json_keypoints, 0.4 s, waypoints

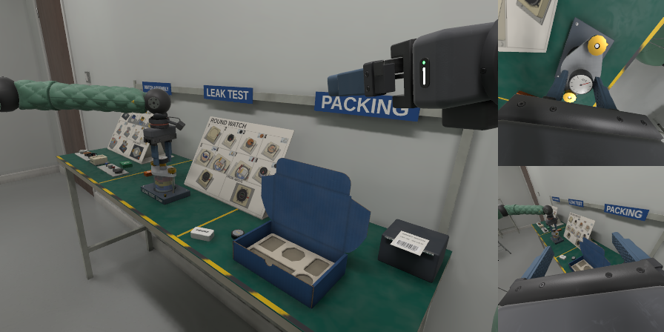R 581 -452 436, 58 81 -11, 81 -56 15, 110. L 760 347 134, 0 0 -100, -98 -21 0, 48. Base. Camera 255 -556 438, 69 65 -31, 69 -73 1
{"right": {"points": [511.4, -549.1, 448.8, 528.2, -415.5, 426.5, 633.8, -488.9, 445.8]}, "left": {"points": [760.2, 346.6, 253.5, 726.8, 339.9, 133.6, 793.0, 354.0, 133.5]}, "base": [0.0, 0.0, 0.000]}

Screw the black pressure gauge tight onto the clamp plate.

{"right": {"points": [511.4, -549.0, 448.9, 528.2, -415.4, 426.6, 633.8, -488.8, 446.0]}, "left": {"points": [759.8, 347.3, 253.9, 743.9, 317.6, 133.8, 775.1, 377.6, 133.9]}}
